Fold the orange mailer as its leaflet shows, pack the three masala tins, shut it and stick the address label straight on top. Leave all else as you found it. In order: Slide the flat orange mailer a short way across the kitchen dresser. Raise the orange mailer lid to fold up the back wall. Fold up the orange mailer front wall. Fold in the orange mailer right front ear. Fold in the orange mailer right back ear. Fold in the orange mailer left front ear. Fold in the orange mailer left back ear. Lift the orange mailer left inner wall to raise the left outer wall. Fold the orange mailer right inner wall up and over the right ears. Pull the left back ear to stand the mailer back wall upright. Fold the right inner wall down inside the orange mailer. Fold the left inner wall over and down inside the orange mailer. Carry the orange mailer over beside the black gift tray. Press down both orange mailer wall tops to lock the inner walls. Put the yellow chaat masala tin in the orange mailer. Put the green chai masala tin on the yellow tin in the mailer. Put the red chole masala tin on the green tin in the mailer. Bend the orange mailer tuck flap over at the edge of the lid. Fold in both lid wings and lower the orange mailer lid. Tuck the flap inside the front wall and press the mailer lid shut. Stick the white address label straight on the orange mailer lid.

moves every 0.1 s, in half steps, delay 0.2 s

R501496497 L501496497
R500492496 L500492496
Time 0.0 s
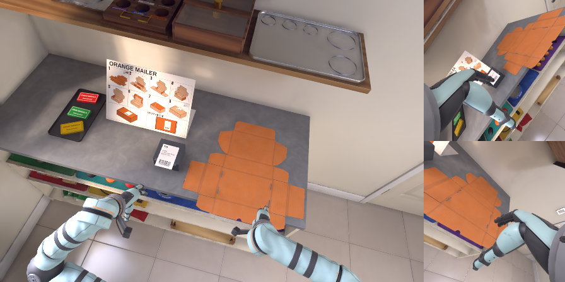C558 R558726312500600500542500591081t513490603i518589604m503590605e610676248 L455707317500600500458500409081t513510603i518411604m503410605e399714270

R500480494e493480494 L500480494e498482494
R500466494502500499500e488462487 L499466492502500499500e495466489
R499454492e487452484 L498456490e494452485
R500450494e487452484 L499450492e498446490
R501450497e488454486 L500450496e500448494
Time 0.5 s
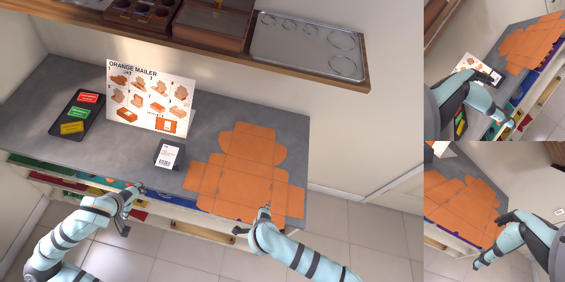C558 R558721311500600500542500591081t513490603i518589604m503590605e609671246 L455702316500600500458500409081t513510603i518411604m503410605e398710269

R502458499e489460489 L504456498e497452493
R502464499e490462491 L504462498e496456491
R502464499e492462490 L501462497e496458491
R501462497e493462492 L501460497e496456491
R500460496e491460493 L501458497e496454491
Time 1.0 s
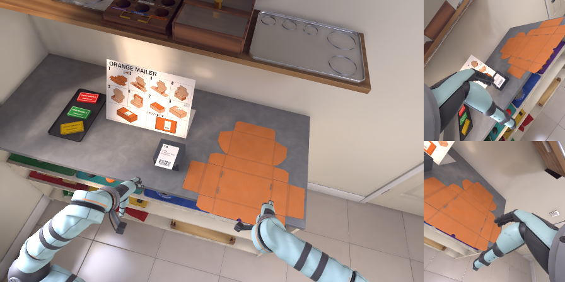C558 R557709311500600500542500591081t513490603i518589604m503590605e606658242 L455690316500600500458500409081t513510603i518411604m503410605e397696266

R503460497e490458491 L501458497e496452491
R504460498e491460493 L503458497e496452491
R502458499e491460493 L503458497e496450491
R501458497e491458493 L501458497e496450491
R502456499e488456492 L502454499e500450494
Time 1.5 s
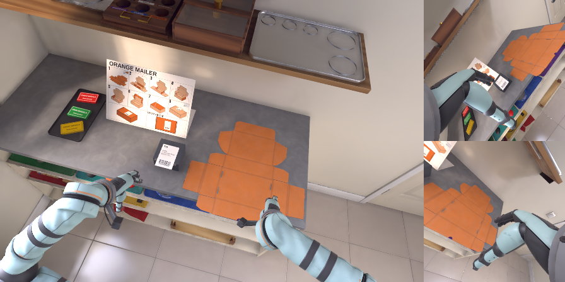C558 R557699311500600500542500591081t513490603i518589604m503590605e603646239 L455680316501600500458500409081t513510603i518411604m503410605e397683264

R502458499e489460494 L502456499e500452496
R501464497e491464495 L502462499e498456494
R504470498e492464497 L504468498e498460494
R504480498e494472500 L504480498e496470495
R502492499e496488502 L502492499500500500500e497488499
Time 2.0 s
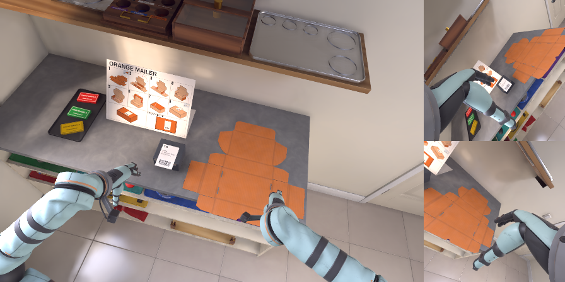C558 R558688311500600500542500591081t513490603i518589604m503590605e600635236 L455669317500600500458500409081t513510603i518411604m503410605e396669262

Le501500502
R501498497498500501500
L503494497500500500500
hold
B501500501
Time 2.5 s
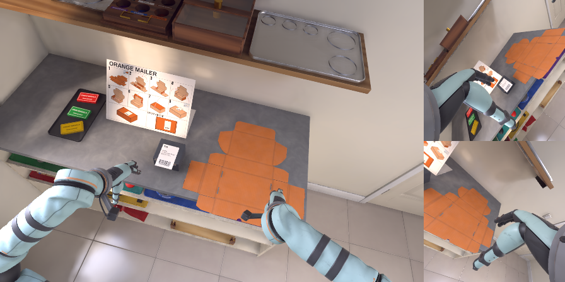C558 R558687312500600499542501591081t513490603i518589604m503590605e600631236 L455668317500600500458500409081t513510603i518411604m503410605e396666262

L500494494 B509497507
B522493517
B536490527
B546487535
R513506516 B552486540
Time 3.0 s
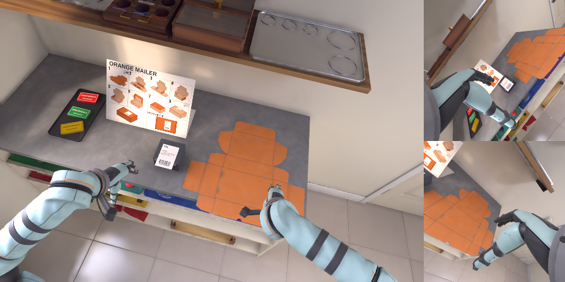C558 R557685316501600500539500592081t513490603i518589604m503590605e602631242 L454667318501600501461501408081t513510603i518411604m503410605e397665262

B554485541
B551486538
B542488533
B530492524
B517496513
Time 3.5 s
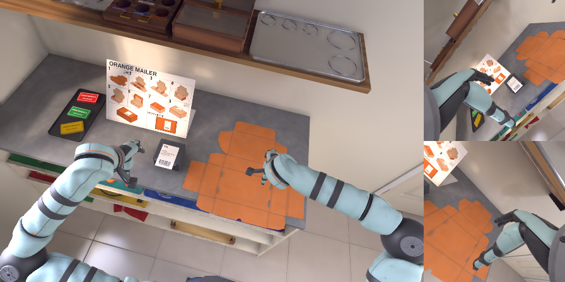C558 R559687348500600499525501597081t513490603i518589604m503590605e612631277 L457668335500600499475499403081t513510603i518411604m503410605e407666267

hold
hold
hold
hold
hold
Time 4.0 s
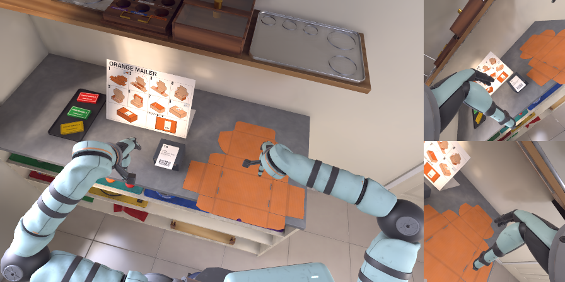C558 R556686352500600500521500598081t513490603i518589604m503590605e614630288 L455667335501600500479500402081t513510603i518411604m503410605e409666269

hold
hold
hold
hold
hold
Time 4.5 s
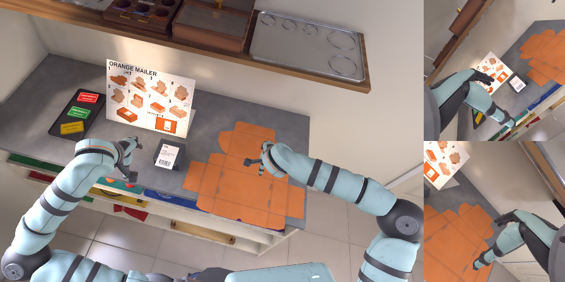C558 R557687354500600499521501598081t513490603i518589604m503590605e614631289 L456667337500600500479500402081t513510603i518411604m503410605e409666269

hold
L502502504500498500500
L499510509498496496500
L495518513498492494500e498514505
L492528518498490494500e497522510
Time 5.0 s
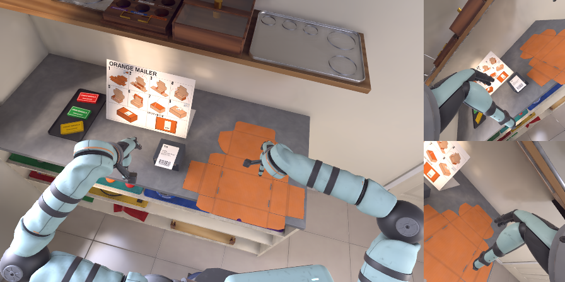C558 R557687353500600499521500598081t513490603i518589604m503590605e614631288 L455668337501600500480500402081t513510603i518411604m503410605e409666269

L492538523497488493500e498524512
L495548530494486491500e498530516
L501556534494486490500e500534522
L510566539494488490500e502538525
L517574543494490490500e504544531
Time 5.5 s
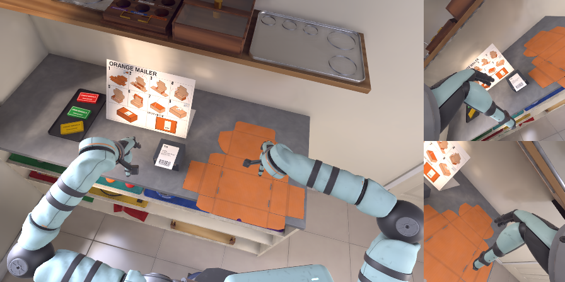C558 R557686353500600500521500598081t513490603i518589604m503590605e614631288 L453679344508600495491496401081t513510603i518411604m503410605e409672272

Re500500500 L528578543492490490500e509542537
Re498500501 L543582541493494492500e514540544
L555586540493496494500e518542549
L568584535495500498500e525538557
L579582530496504500500e527530556
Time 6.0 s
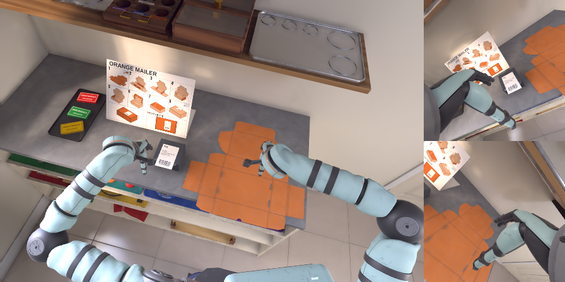C558 R557686353500600500521500598081t513490603i518589604m503590605e614631288 L461702356517598488498488401081t513510603i518411604m503410605e410682281

L586576525496506502500e532520558
L587572517498510505500e537514558
L585564508500512506500e537510554
L581558504503512507500e538502551
L574552500504514509500e539494549
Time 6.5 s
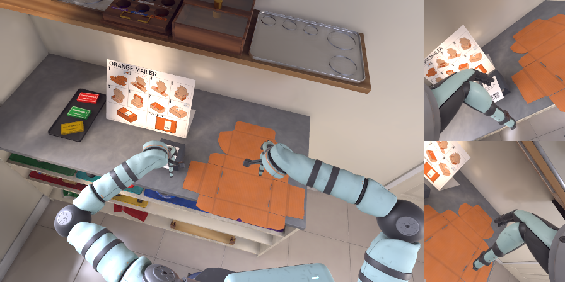C558 R557686353500600499521500598081t513490603i518589604m503590605e614631288 L483725364514597482493483402081t513510603i518411604m503410605e419688297

L563544496505514511500e537490543
L553536493504512509500e535490538
L543528493504512509500e530488531
L532522493504510509500e525488524
L521514494503508507500e518492517
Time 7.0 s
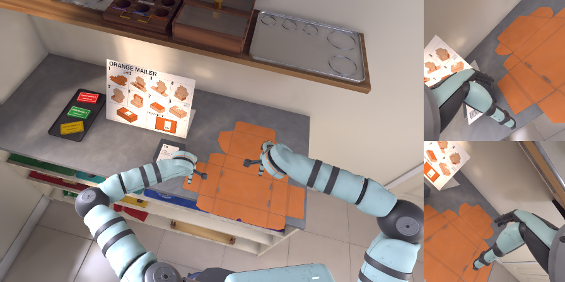C558 R557687353500600499521500598081t513490603i518589604m503590605e614631288 L500739364503599484483485403081t513510603i518411604m503410605e429687310

L515508494502506504500e513494512
L509504494e507498506
Le503500503
hold
hold
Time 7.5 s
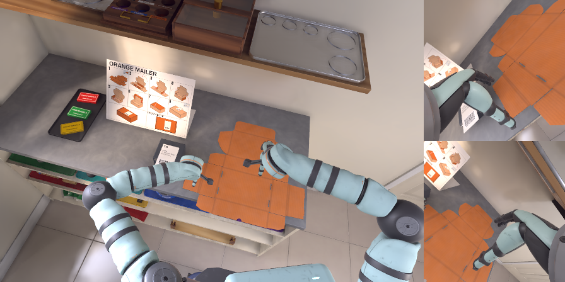C558 R557686353500600499521500598081t513490603i518589604m503590605e613630288 L504742363497599486478485403081t513510603i518411604m503410605e434684314

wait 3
L503494497
hold
L503494497
hold
hold
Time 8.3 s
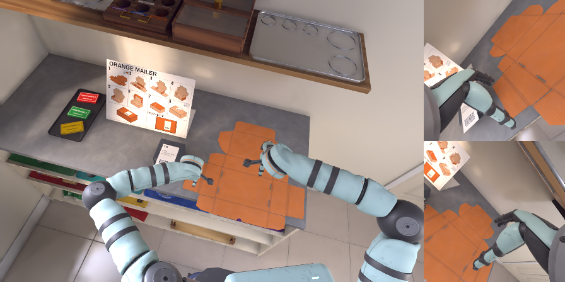C558 R557686353500600499521500598081t513490603i518589604m503590605e614631288 L504742363497599486478486403081t513510603i518411604m503410605e434684314

hold
R500500496499500503500
R495504493497502508500
R485512489493506520500e507512508
R472520483488508535500e512516508
R460524477481514549500e519522510
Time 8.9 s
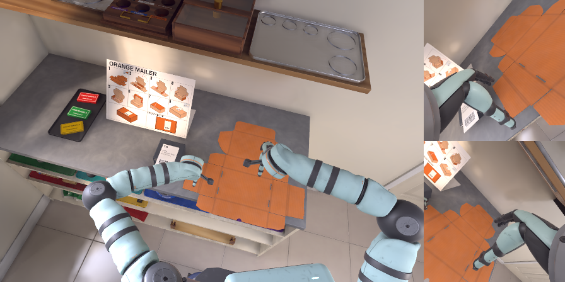C558 R556687353498600498522502598081t513490603i518589604m503590605e614631289 L504742363497599486478486403081t513510603i518411604m503410605e434684314

R449524471473520561500e525530514
R441514468465528573500e530538516 L501496497
R436502465457538585500e536542514
R435488468446548595500e544552512
R442466480434558603500e546558512 L501496497503500501500
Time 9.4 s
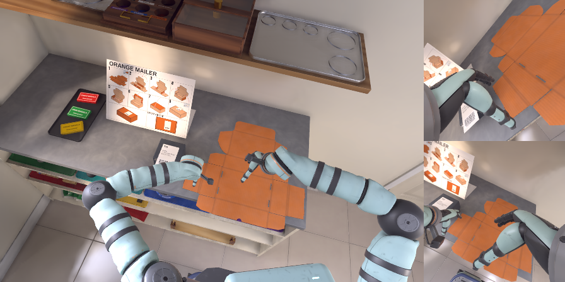C558 R542693346449584483529536589081t513490603i518589604m503590605e620638291 L504742363497599486478486403081t513510603i518411604m503410605e434684314

R460448497419566609500e545562510
R483436518407574611500e549564504 L501496497500500500500
R515436542394578612500e550572501
R549448562383582617500e553574493
R584472578377584617500
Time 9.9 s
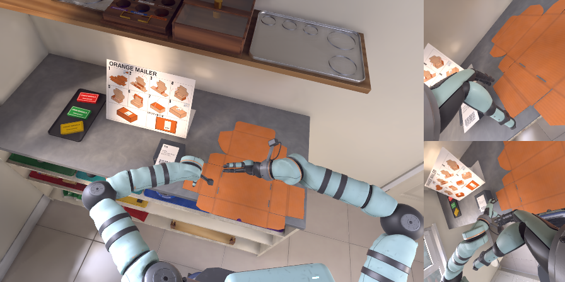C558 R527681345400495506496596528081t513490603i518589604m503590605e631652293 L504742363497599486478486403081t513510603i518411604m503410605e433684314

R614506583374584616500
R635542577374584616500
R647580559376586615500e547574472
R647612531382586608500e543564467
R639630502392588600500e540558464
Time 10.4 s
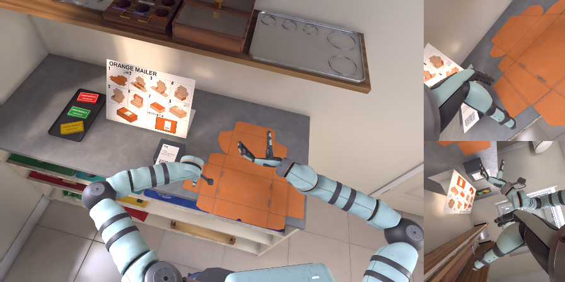C558 R553678369475482595406530481081t513490603i518589604m503590605e645670289 L504742363497599486478486403081t513510603i518411604m503410605e433684314

R628636474401588590500e535546464
R610628453409586578500e527528470
R594612440419584566500e525516471
R581594433429580555500e520508475
R566578430440574544500
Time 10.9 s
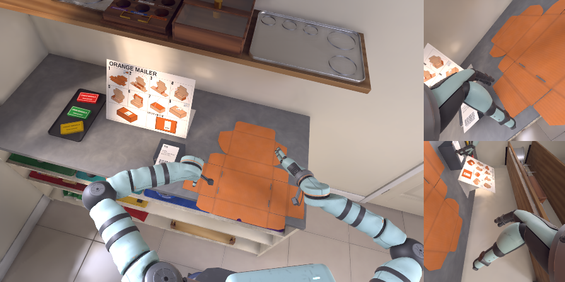C558 R591716367521577560435465567081t513490603i518589604m503590605e656684280 L504742363497599486478486403081t513510603i518411604m503410605e433684314

R555564428449566534500
R545550434458556524500
R534538445466546516500e508502488
R525524455474536511500e505506491
R516514470483524507500
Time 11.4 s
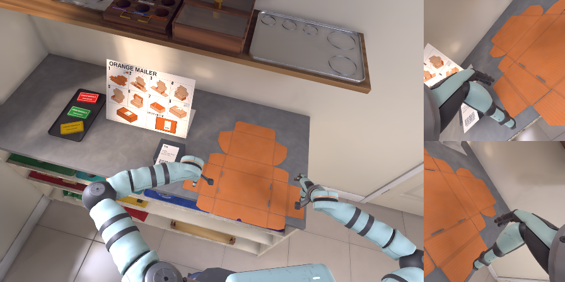C558 R608738346504600501502499600081t513490603i518589604m503590605e661685273 L504742363497599486478486403081t513510603i518411604m503410605e433684314

R508506484490512502500
hold
hold
hold
hold
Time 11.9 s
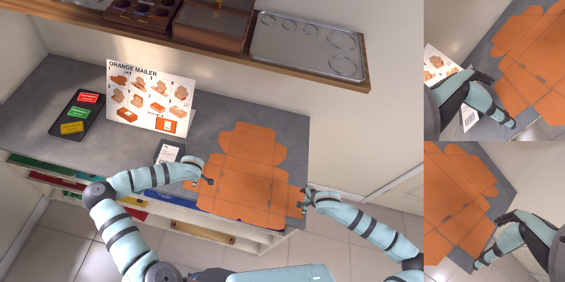C558 R611742339497599486522514597081t513490603i518589604m503590605e662685271 L504742363497599486478486403081t513510603i518411604m503410605e433684314

hold
R498494496
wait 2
R506518530 L509520529
R512542560 L518542560
R512552573501500502500 L521550572
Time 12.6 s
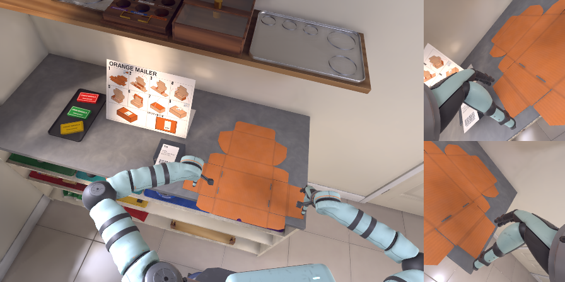C558 R611742339497599486522514597081t513490603i518589604m503590605e662685271 L504742363497599486478486403081t513510603i518411604m503410605e433684314

R512552573 L521552572503500501500
R510558561 L518558560
R506566547 L514564546
R503564529 L509566527
R500560511 L506560510
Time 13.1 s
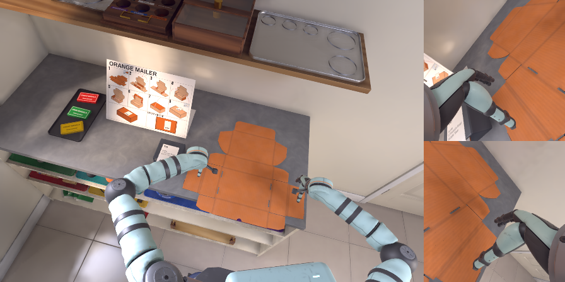C558 R614756357496599485521515597081t513490603i518589604m503590605e654696280 L509756381496599486478486403081t513510603i518411604m503410605e446695321

R497546503 L503546503
R498530501 L502528499
R500512500 L499512498
L501506497
hold
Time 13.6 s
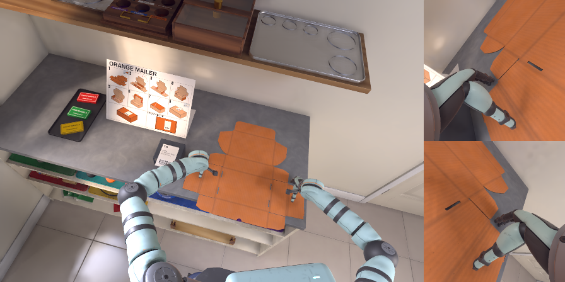C558 R614770362497599487521514597081t513490603i518589604m503589605e648704283 L511771386496599487478487403081t513510603i518411604m503411605e452704322

hold
R495500493 L501500493
R491498489m500501501 L503496486
R490498485 L503498481m501501501
R489500479 L504500477
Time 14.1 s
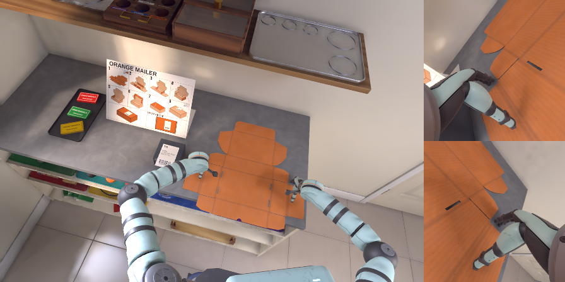C558 R614771362497599488522513597081t513490603i518589604m503590605e648705283 L511771385497599488478488403081t513510603i518411604m503409605e452704322

R498502464m501497501 L506500463m501503501
R506502452m501496501 L508500451m501504501
R511502448m500495501 L513500447m501505501
R514500449m500494501 L514500449e492496497
R513500452 L513502452m501505501
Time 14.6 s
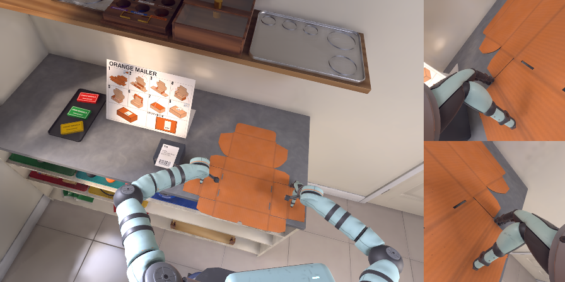C558 R613771355497599488522512597081t513490603i518590604m504593605e652704279 L512771378497599488478488403081t513510603i518410604m503408605e449704320

R510502455m500495501 L510502455
R508502467 L507502465
R504502479 L504500479m500505502
R502502488m499496501 L502500488
Li501501500
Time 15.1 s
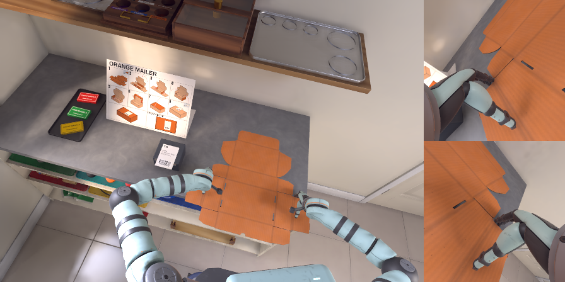C558 R616771344497599488521512597081t513490603i518590604m504590605e659703271 L515771367497599489479488403081t513510603i518410604m504409605e446704319

L500502496m500505501
hold
R502496499499502503500t500502501i500497501m499494501 L502498495498502501500m500506501
R508472514503506512500t500504501i500495501m499494500 L518472486504512505500
R515448533511510521500t500505501 L537446479512524508500
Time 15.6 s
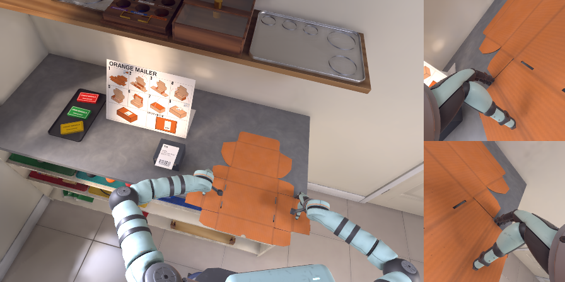C558 R616771343497599488521513597081t513490603i518590604m504590605e659703270 L516771366497599488478488403081t513510603i518411604m503409605e446704319

R522454549520516533500t500505501i500494501m500496500 L555450467522536511500i499500500m500498499
R527476560524520542500i500495500m500495500 L567472453528544515500m500496499
R528488564527520545500t500503500i500495500m500495500e499520492 L572484449530548516500m500496499
R528492564530520546500t500503500i500496500m500495500 L571488452530550516500
R528492564530522546500i500496500m500495500 L568490451532548515500
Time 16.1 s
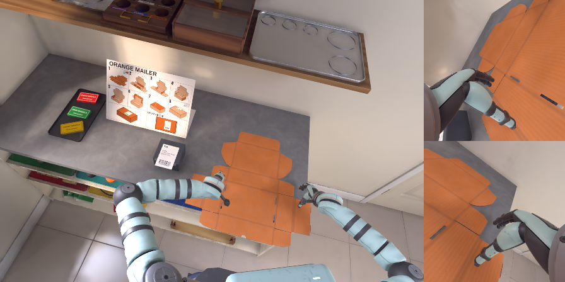C558 R619763352476597499529508596075t513495604i518582606m503583605e661702267 L525762361488599503458497409081t513510603i518411604m503413606e450703321

R525494566528522547500t500502499i500496500m500495500 L568492449534546514500e548514511
R522496564528522547500t500503500i500496500m500495500 L562498446539542516500
R521498567529522544500t500504500i500496500m500495500e462538528 L555506445544536517500
R517512573527520539500t500505500i500496500m500495500e431578537 L548516444549528515500
R511530575522518532500i500496500m500495500 L543524448550522512500
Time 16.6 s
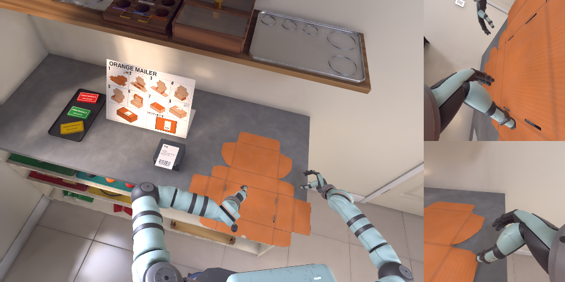C558 R626760374438571533547501588062t513500605i518575605m503574605e657710269 L546760347483588545419513442081t513510603i517411604m503411605e463708324

R500546554512512519500t500504500i500496500m500495500 L530536462537516506500
R487550531t500504500i500495500m500495500 L514542477523508504500
R484530513t500505500i500495500m500495500 L504534488510504503500e516516491
R487508501500500500500t500504500i500495500m500495500 L498518496e507500501
Rt500504500i500495500m500495500 L499510498e503500501
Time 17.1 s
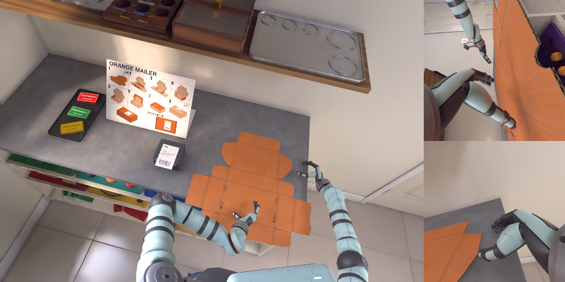C558 R629767390428548550557500582050t513505605i518569606m503567605e634726281 L556767337486564575409522465081t513510603i517411604m503411605e475722320

Rt500505500i500495500m500495500 L499512498e502502499
Rt500505500i500494500m500495500 L498508501499500498500t504500500
Rt500505500i500494500m500495500 Lt506500500
Rt500505500i500494500m500495500 Lt507500501
Rt500505500i500494500m500495500 Lt507499501
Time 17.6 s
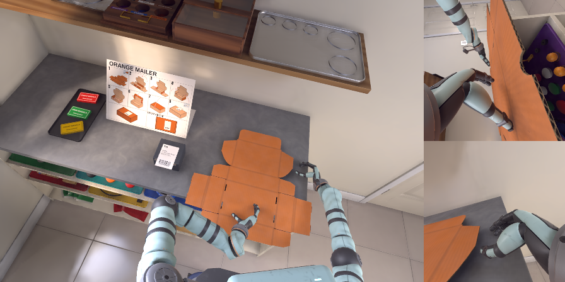C558 R627769391428548550557500582034t513513605i517560606m504559605e632727282 L557771336486562577408522467081t508511603i517411604m503411605e476723320

Rt500505500i500494500m500495500 Lt508499501
Rt500505500i500494500m500495500
Rt499505500i500494500m500495500 Lt508499501
R497494497t499506500i500494500m500494500 Lt508499501
Rt500506500i500493500m500494500 Lt509499501
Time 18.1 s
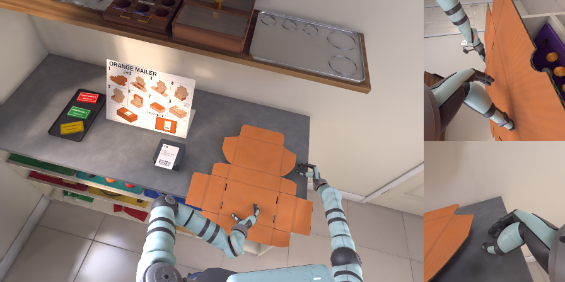C558 R627770391428548550557500582019t513520605i517551606m504551606e632727282 L557772336487562577408522467081t510511603i517411604m503411605e476723320

Rt500506500m500494500
Rt500506499i500496499
Rt500506500
R497496497t500505500 Lt508499500
R477496501t500505500
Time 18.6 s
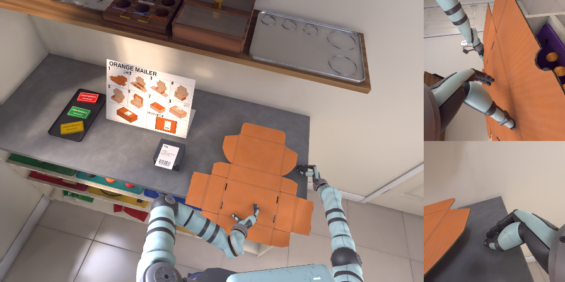C558 R627769391428548550557500582002t513528605i518543606m504543606e632727282 L557772336487562577408522467081t512511603i517411604m503411605e476723320

R451496507t500506500
R440494512t501506498i500496499m500498499 Lt508498501
R438494512t502516493i499489495m500495497
R459496506t501512495i499491496m500496497 L498500501497500508500t506498501
R483494500t501504499i499496499m500499500 L500502500491500521500t504498500
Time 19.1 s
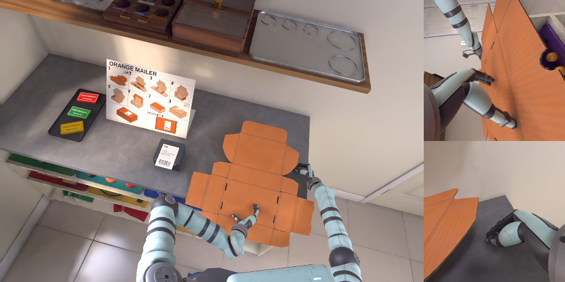C558 R619769393428548550557500582000t513534605i518543606m503542606e630727282 L557772336487562577408522467081t515511603i517411604m503411605e476723320

Rt501502499i499497499 L503502501489498526500i501500500
Rt501502499i500497499 L503504501490498528500t502499500
Ri500497499m500500499 L501506502490500528500t503499500
L501508502488500529500t501500500e527484508
Rt501503499 L499508503491498521500t499500500i506501501e522488506
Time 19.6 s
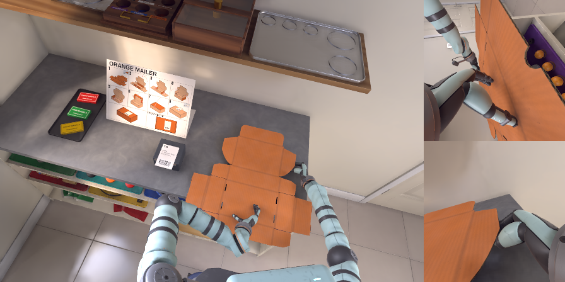C558 R613769394428548550557500582000t512535604i518542605m503540605e629727283 L557772336475563573406503466081t517510603i515411604m503411605e480721321

Lt496501500i508501501
R500498500500500500500 Lt495501500i510502501
hold
Li511503501
R497494499 L494508502494498507500i511506503
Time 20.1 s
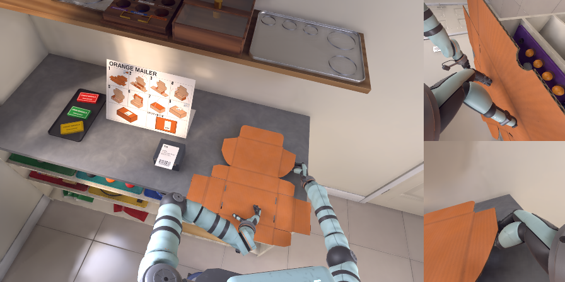C558 R613769394428548550557500582000t512535604i518542605m503541604e629727283 L558772336468562571406491466081t515510603i511410603m502410605e484719322

R483470490500484500500 Li512507503
R462440476499464498500 Li512509503
R450428462498454496500e547476489 Li512510503
R448432452497450499500e541476490 Li512512504
R447440439497452499500t502511496i499491496m501496499 Li512513504
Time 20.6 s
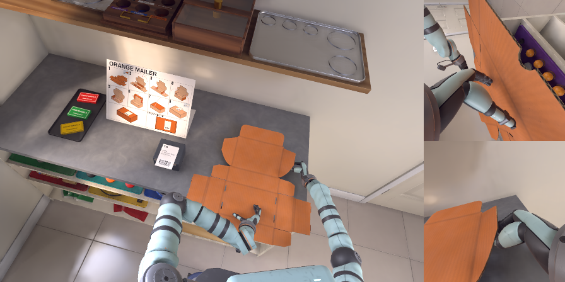C558 R609763391422548540546500589000t512535604i518542605m503541604e633726282 L558772336468563571406491466081t513510603i513411603m503410605e484719322

R452452429501454497500t504521490i498483492m501493496 L493512503i512511503
R459464422510458487500t505527485i497477488m501488494 Li513508501
R464474417523460476500m501488494 Li513506501
R470486426531460470500 Li514505501
R477494443534460467500 Li512507502
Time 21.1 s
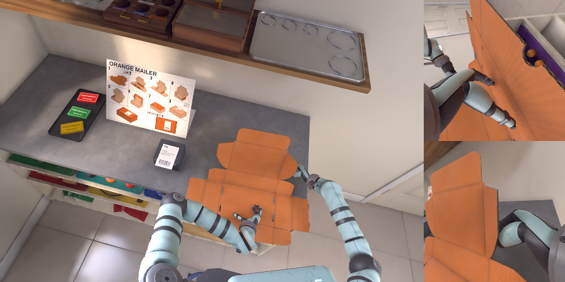C558 R597749373415553506505496600000t511540602i518541605m504540604e645722275 L558771336468563571406491466081t513510603i514419606m503410605e484719322

R480500456536460466500t506525485 Li513507501
R482504462538460465500 Li513506501
R484506466538460465500 Li514506501
R485508469536460466500
R487510473536462466500 Li514505501
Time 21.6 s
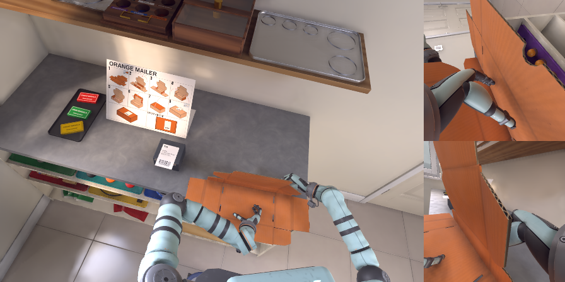C558 R592748357436577500462470588000t511540602i517538604m503539605e649724268 L558771336468563571407492466081t513510603i515419606m503410605e484719322

R487512473536462466500 Li515505500
R485520467534464467500t505522488i498484491m501490494
R483530464529468471500t504515493i499489494m501493496 Li516505500
R487522473518480482500t502507497i500495498m500496499 Li515507501
R494506491t501498500i501502501m499502500 Li515508502
